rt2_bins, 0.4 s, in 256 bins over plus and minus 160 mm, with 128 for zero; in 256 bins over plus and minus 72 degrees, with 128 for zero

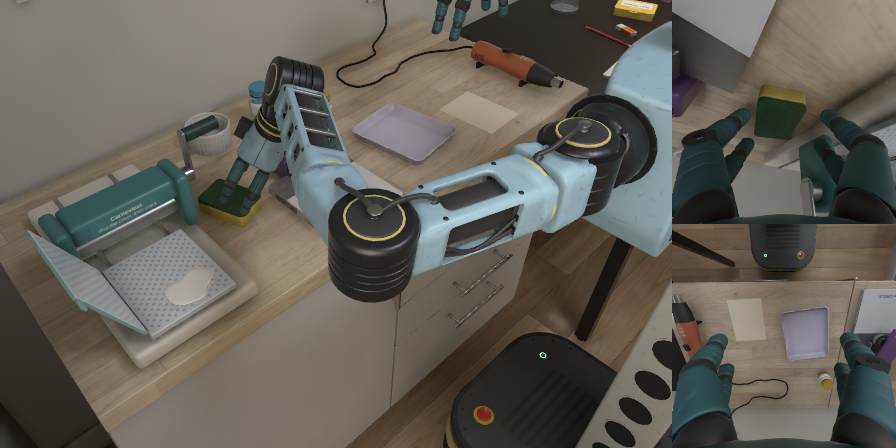R 412 5 250, 0 0 -100, 0 100 0, 112, tips 19 -66 131, 19 66 131, -19 66 131, -19 -66 131. L 505 439 72, 37 26 -89, -56 83 0, 71, tips 19 45 132, 19 -42 133, -19 -42 133, -19 42 133. Camera -148 798 668, 55 -47 -69, -67 -75 -3

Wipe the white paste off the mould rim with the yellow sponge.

0 128 128 128 128 128 128 0 128 128 128 128 128 128 128 128 128 128 128 128 142 133 105 128 128 128 50 128 133 128 128 120 127 128 120 127 128 136 127
